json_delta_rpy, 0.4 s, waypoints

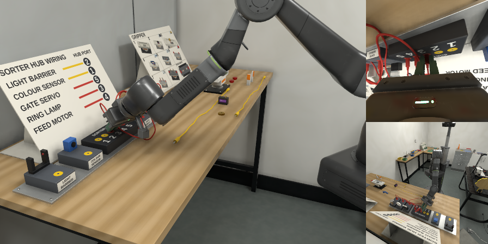R 616 550 57, 72 19 -66, -26 97 0, 11. Base. Camera -293 855 465, 78 -49 -39, -53 -85 0

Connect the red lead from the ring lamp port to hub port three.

{"arm": {"position": {"x": -0.3, "y": -0.5, "z": -3.2}, "rotation": {"roll": -0.2, "pitch": 0.7, "yaw": 0.0}, "grip": 0.23}, "base": {"forward": 0.1, "left": 0.1, "turn_left": 0.0}}
